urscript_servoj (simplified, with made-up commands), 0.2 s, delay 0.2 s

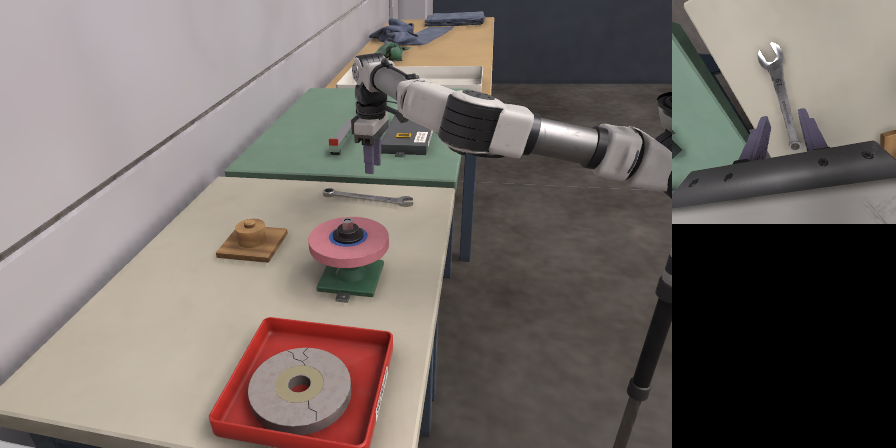R joints -6 104 94 72 -104 -90 -50, 773 -314 956, 1 0 -100, 27 96 0, 40. Torso joints 599. Base. Camera 699 854 1467, 13 -86 -50, -99 -11 -7
servoj([-0.1009, 1.8197, 1.6405, 1.2509, -1.8231, -1.5788, -0.8699])
rq_move(163)
set_torso([0.599])
set_base([0.000, 0.000, 0.0000])

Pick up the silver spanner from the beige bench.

servoj([-0.1238, 1.7705, 1.6924, 1.3281, -1.7856, -1.4897, -0.9211])
